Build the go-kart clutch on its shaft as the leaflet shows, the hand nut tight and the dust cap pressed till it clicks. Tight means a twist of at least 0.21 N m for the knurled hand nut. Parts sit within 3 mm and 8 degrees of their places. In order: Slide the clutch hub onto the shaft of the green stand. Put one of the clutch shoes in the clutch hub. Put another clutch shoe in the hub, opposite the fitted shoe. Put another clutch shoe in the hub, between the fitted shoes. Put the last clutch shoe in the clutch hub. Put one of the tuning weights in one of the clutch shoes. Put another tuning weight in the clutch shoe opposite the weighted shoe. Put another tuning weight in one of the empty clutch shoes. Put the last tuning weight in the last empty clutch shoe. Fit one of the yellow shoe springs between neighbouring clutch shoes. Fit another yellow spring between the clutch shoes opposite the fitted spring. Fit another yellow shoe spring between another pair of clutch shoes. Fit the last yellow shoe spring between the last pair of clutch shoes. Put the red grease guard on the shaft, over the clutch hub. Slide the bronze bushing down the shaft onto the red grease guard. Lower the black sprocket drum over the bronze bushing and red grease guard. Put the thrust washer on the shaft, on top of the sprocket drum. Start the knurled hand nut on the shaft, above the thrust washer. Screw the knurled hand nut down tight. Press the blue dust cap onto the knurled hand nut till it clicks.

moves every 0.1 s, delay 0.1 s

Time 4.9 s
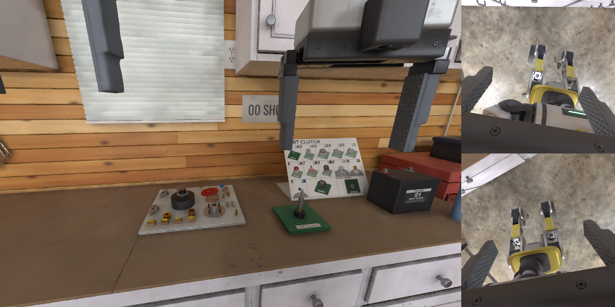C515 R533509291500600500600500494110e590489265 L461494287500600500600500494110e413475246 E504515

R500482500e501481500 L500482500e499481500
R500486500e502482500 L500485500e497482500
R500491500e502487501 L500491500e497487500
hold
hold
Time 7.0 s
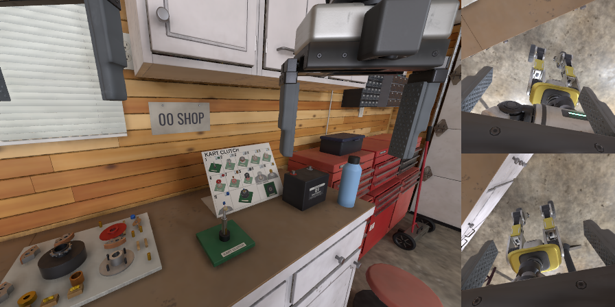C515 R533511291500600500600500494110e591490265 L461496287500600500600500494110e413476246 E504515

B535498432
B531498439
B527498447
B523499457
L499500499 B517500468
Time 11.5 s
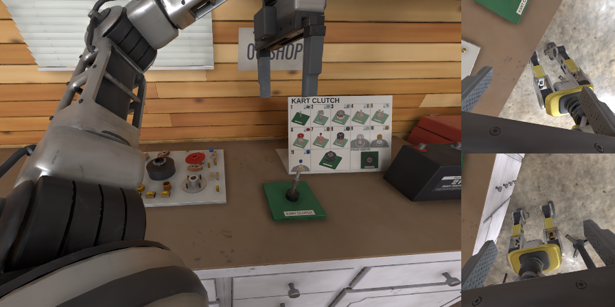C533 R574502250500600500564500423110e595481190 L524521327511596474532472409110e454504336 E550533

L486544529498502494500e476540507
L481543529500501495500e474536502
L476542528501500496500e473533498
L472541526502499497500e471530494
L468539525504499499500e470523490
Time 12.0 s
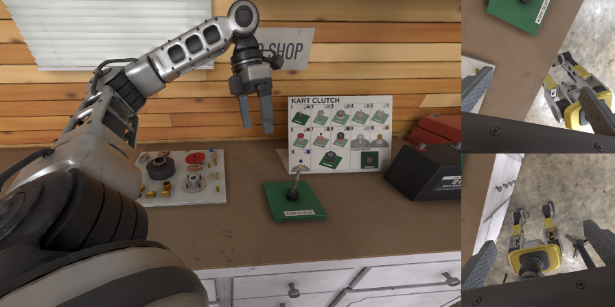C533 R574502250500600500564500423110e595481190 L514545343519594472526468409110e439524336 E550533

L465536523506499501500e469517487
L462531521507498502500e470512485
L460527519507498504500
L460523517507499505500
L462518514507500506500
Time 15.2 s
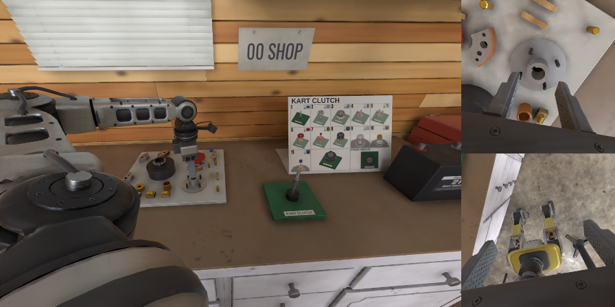C533 R574502250500600500564500423110e595481190 L469592362500600500529500404046e414525318 E550533

L500520500
L500517500
L500513500
L500508500
hold
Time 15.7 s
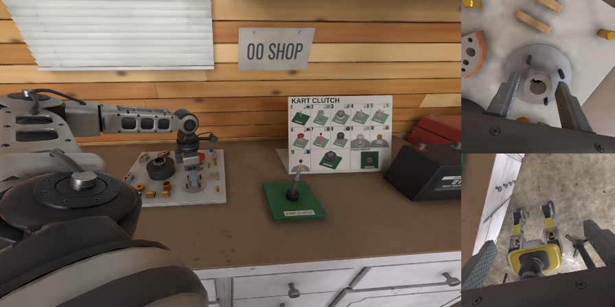C533 R574502250500600500564500423110e595481190 L469600363500600500529500404046e415526320 E550533

hold
L500500500500500499460
L500500500500500499460
L500500500500500500461
hold
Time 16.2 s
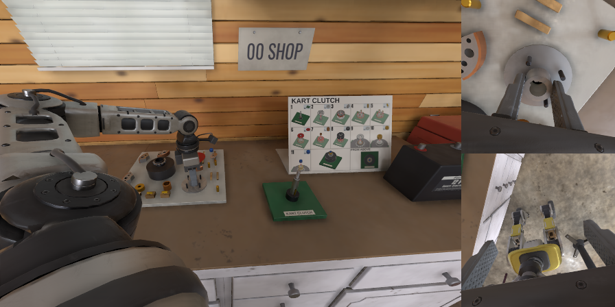C533 R574502250500600500564500423110e595481190 L469600363500600500529500404033e415526319 E550533

L500499500
L500496500
L500491500
L500485500
L500482500
L500482500
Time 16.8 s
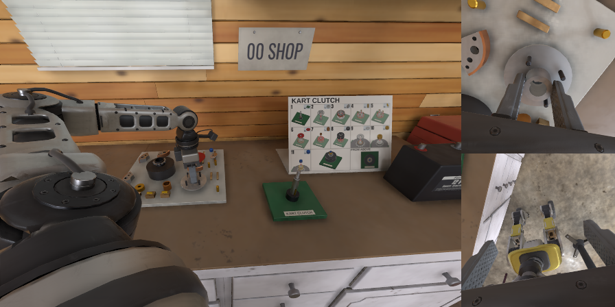C533 R574502250500600500564500423110e595481190 L469595362500600500529500404033e414525319 E550533

L500486500
L500492500
hold
hold
hold
L500491500
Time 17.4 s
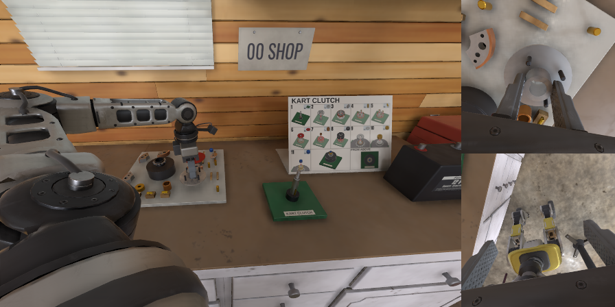C533 R574502250500600500564500423110e595481190 L469591362500600500529500404033e413525318 E550533

L501481500501501500500
L507469498501507500500
L515461494500514500500
L527465490499524500500
L536473487500533500500
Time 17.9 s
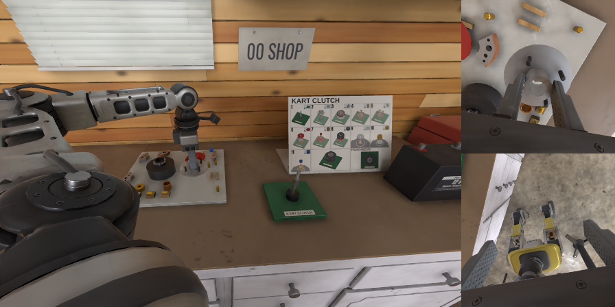C533 R574502250500600500564500423110e595481190 L474577361500600500514500401033e416526320 E550533

L540481486500537500500
L540487486500537500500
L539490486500537500500
L539491486500537500500
L540492486500537500500e534508520
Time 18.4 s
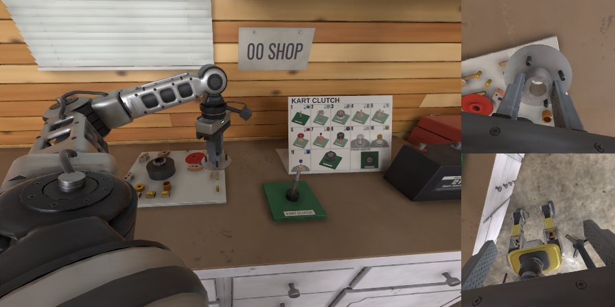C533 R574502250500600500564500423110e595481190 L495569353500600500447500415033e431533332 E550533

L540492486500536500500e536504518
L540491486500536499500e536506515
L540492486500537499500e538506513
L540492486500537500500e538499511
L539492485500537500500e536488509
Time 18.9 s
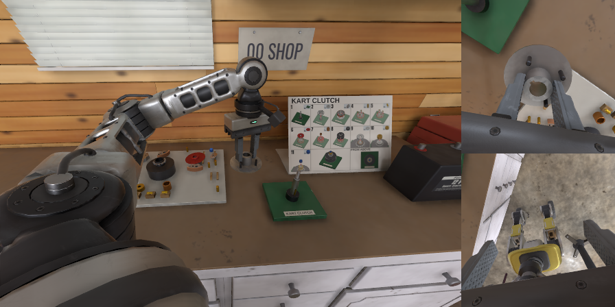C533 R573503250500600500564500424110e595481190 L517565346500600500405500470033e452535341 E550533

Re499503500 L536492486500534500500e533484506
L532492488500530500500e529485503
L523494492500522499500e521487501
L515496495500514499500e511489500
hold
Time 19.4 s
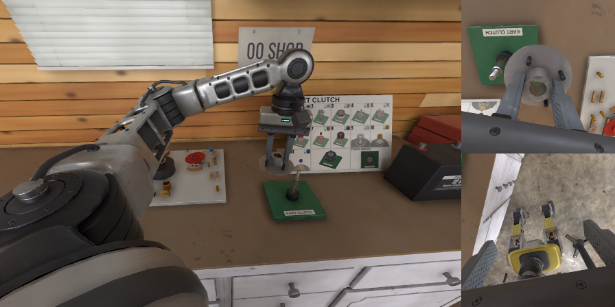C533 R574501250500600500564500423110e594480190 L534560340500600500403500524033e465526342 E550533

L502498499
L500500500500500500500
hold
L500499500500501500500
L504499501500504500500
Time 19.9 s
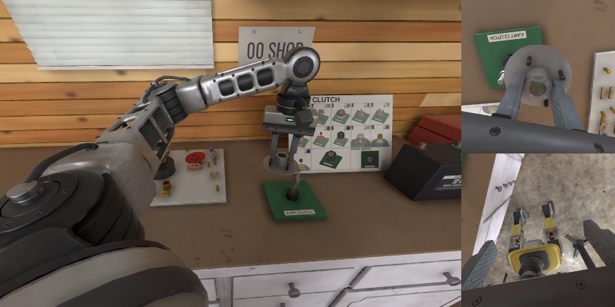C533 R574502250500600500564500423110e594481190 L535561339500600500404500528033e466526342 E550533

L510499503500508500500
L519500507500517500500
L527503510500524500500
L531510511501527500500
L530517510501527500500
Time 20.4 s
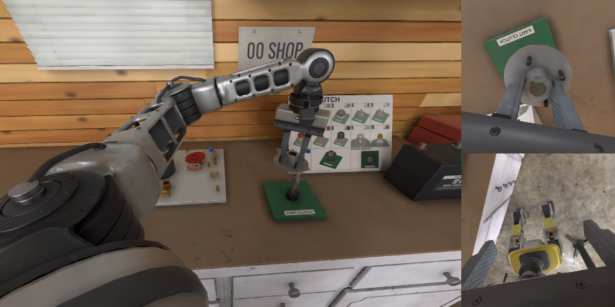C533 R574502250500600500564500423110e594481190 L546563343500600500419500559033e477527342 E550533

L519524507500518500500
L508527503500507499500
L501522500
L499514500
L500507500
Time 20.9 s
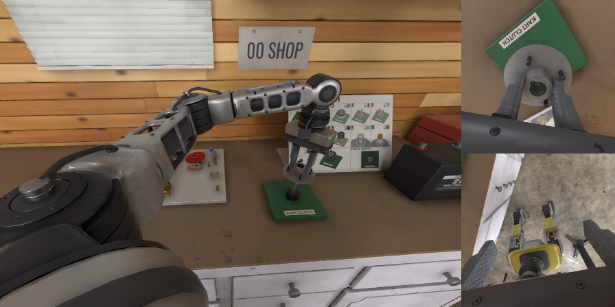C533 R574502250500600500564500423110e594481190 L552575345500600500430500571033e480532341 E550533

L500502500500500501500
Le500495500
hold
hold
L500502499
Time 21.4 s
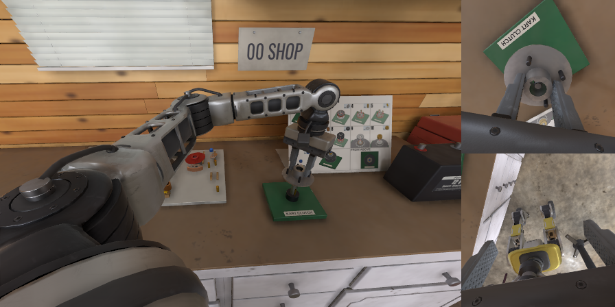C533 R573502250500600500564500423110e595481190 L552576345500600500430500571033e481532341 E550533

L500504500
L500504500500499500500
L500503500
L500502500
hold
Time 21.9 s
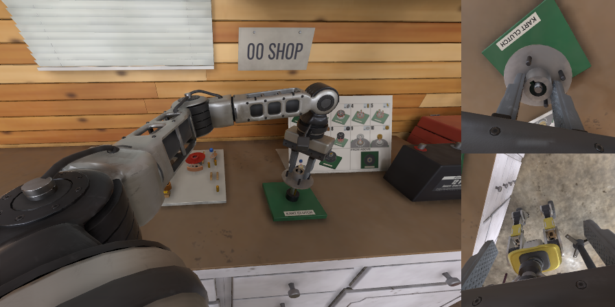C533 R574502250500600500564500423110e595481190 L552579345499600500429500571033e481533341 E550533

hold
hold
L500503500
L500508500
L500512499
L500512499
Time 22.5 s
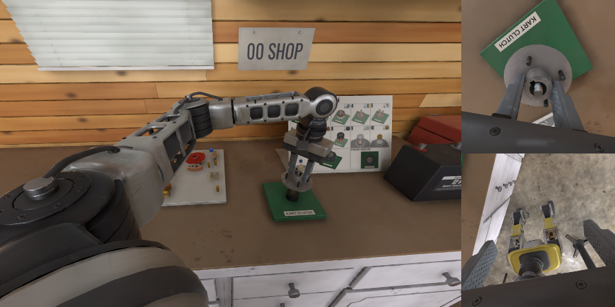C533 R574502250500600500564500423110e595481190 L552582345500600500429500571033e480534341 E550533

L500511500
L500510500
L500509500
L500509500
L500510500
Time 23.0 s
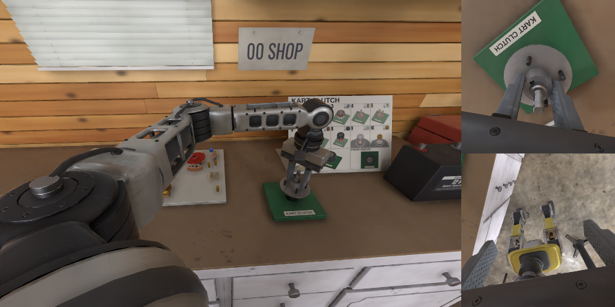C533 R574502250500600500564500423110e595481190 L552588345499600500429500570033e480537341 E550533

L500512499
L500510500
L500507500
hold
hold
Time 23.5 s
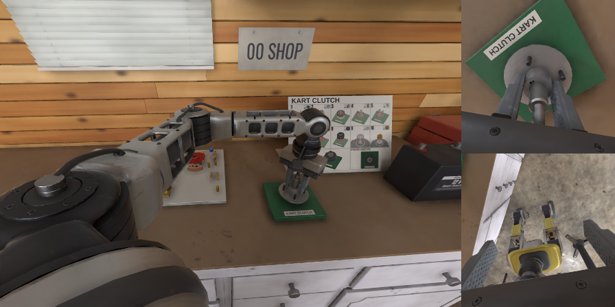C533 R574502250500600500564500423110e595481190 L552593345500600500429500570033e480539341 E550533

hold
hold
L500501500500500500510
L500501500500500500505
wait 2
L499496500
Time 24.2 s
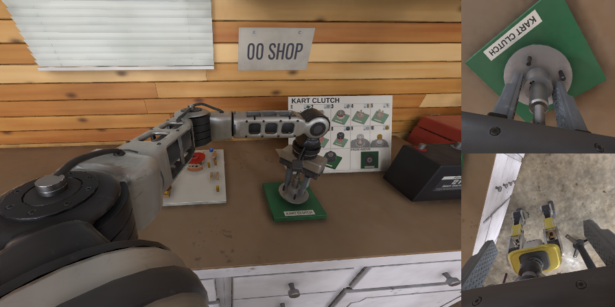C533 R574502250500600500564500423110e595481190 L552593345500600500429500570038e480539341 E550533

L499490500
L500479500
L501467500
L497459501500499500500
L490455504500496500500e494480502
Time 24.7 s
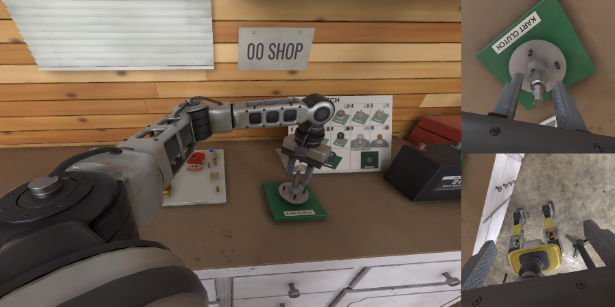C533 R574502250500600500564500423110e594481190 L551580346500600500429500570038e480534342 E550533

L477463509500490501536e482482502
L461479515500483502500
L450493519501479502500
L446500521501477502500
L445504521501477502500
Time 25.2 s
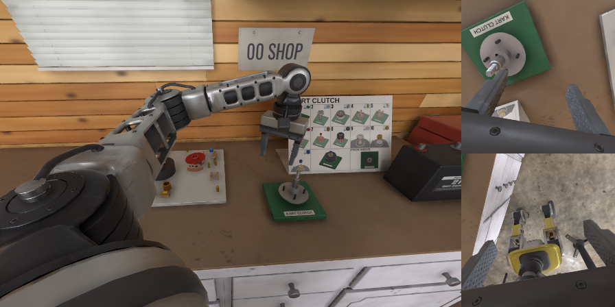C533 R574502250500600500564500423110e595481190 L530569354498600501410497544074e462530342 E550533

L445506521501477502500
L446506521501477502500
L446506521501477502500
L446506521502477502500
L446506521502477502500
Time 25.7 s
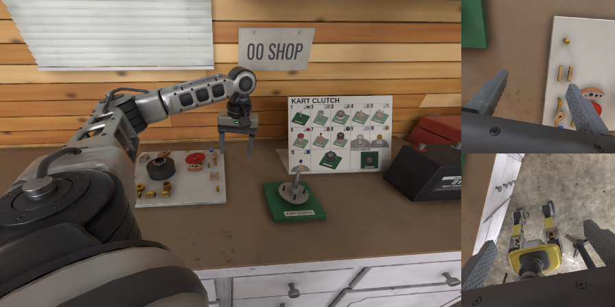C533 R574502250500600500564500423110e595481190 L500572365494600502400494501074e438531336 E550533

L445506521502477502500
L445506521502477502500
L446506521503477501500
L446506521503477501500
L445506521503477502500
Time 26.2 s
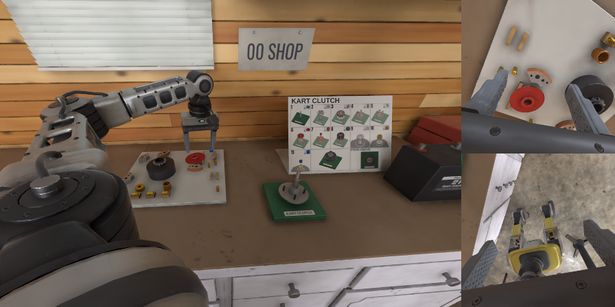C533 R574502250500600500564500423110e595481190 L469576377491600502410493458074e422530327 E550533

L446506521503477502500
L446506521503477502500e487501490
L445506521503477502500e490502492
L446506521504477501500e493501494
L447507520504477501500e497500497
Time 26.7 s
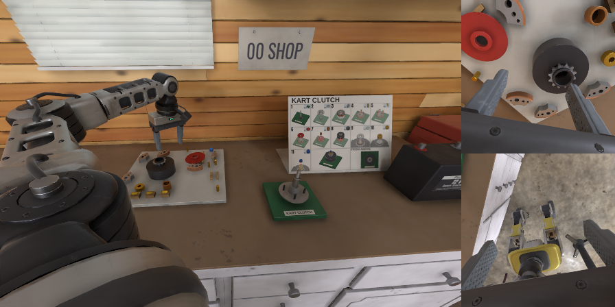C533 R573502250500600500564500423110e595481190 L439579388487599503437494423074e416530321 E550533

L448508520504478502500
L450509520504479502500
L455512518504481501500
L460516516503483501500
L469518513503487501500
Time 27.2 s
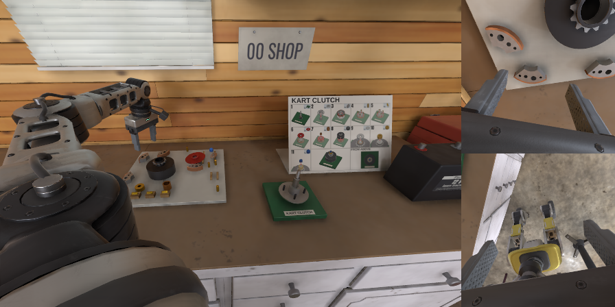C533 R574502250500600500564500423110e595481190 L413585398484599503471499404074e419530324 E550533

L483517508502493501500
L494512504501497501500
L498506501
hold
hold
